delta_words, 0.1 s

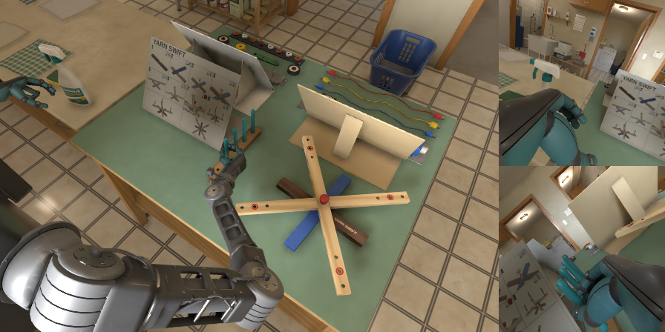R -81 857 671, -41 27 87, 90 0 43, 9, tips 15 36 124, 23 59 125, 7 60 125, -10 40 62. L -678 720 783, 77 64 1, 1 0 -100, 50, tips 15 -14 124, 24 -80 126, 7 -80 125, -10 -40 66. Base. Camera 1751, 0 82 57, 100 0 0

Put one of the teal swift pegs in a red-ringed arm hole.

R up 12 close 9t501512496i499494498m499492497r500500497 Lt500500500i500500500m500500500r500500500 B500500500
